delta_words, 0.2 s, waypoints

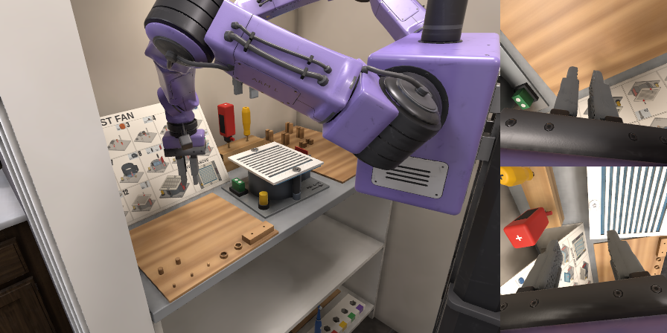R -24 238 1003, -3 100 0, 69 2 -73, 59. L -171 389 744, 0 100 0, -100 -1 -6, 18. Base. Camera 522, -2 44 90, 100 5 0

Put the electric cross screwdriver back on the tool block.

R right 13 near 13 tipaway 0 L right 0 B500500500
